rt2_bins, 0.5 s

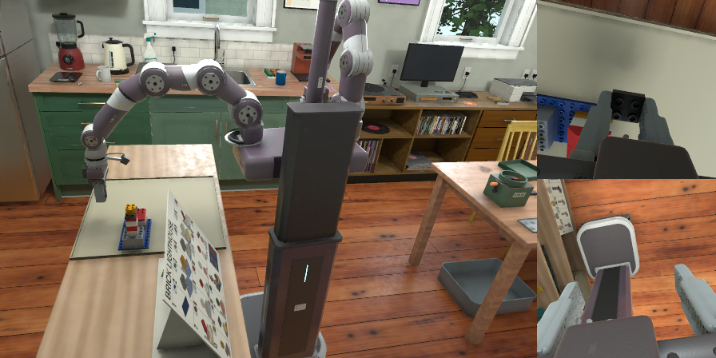R 303 -172 303, 0 0 -100, 0 -100 0, 94. L 93 676 115, 1 2 -100, 100 -8 1, 31. Base. Camera -1124 496 866, 82 -28 -50, -28 -96 8

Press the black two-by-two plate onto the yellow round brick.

0 128 128 128 128 128 128 0 66 85 176 129 128 126 255 128 128 128
